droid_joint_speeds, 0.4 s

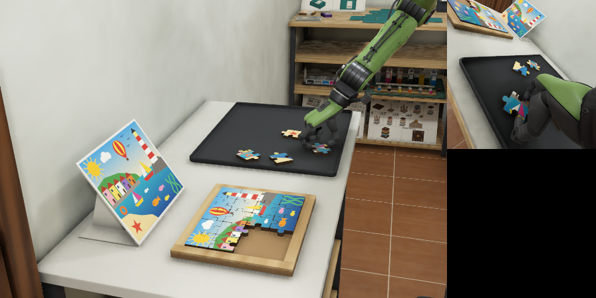R joints -41 40 106 -33 54, 256 -375 7, -1 1 -100, 94 -33 -1, 28, tips 16 17 107, 16 76 108, 7 43 74, -10 40 66. Torso joints 854. Base. Camera 1143 715 623, -43 -81 -40, -88 48 -3

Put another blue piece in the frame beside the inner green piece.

[0.00, 0.00, 0.00, 0.00, 0.00, 0.87, 0.000, 0.010, -0.002, 0.000, -0.011, -0.002, 0.000, 0.000, -0.008, 0.003, -0.001, -0.006, 0.000, 0.000, 0.000, 0.000]
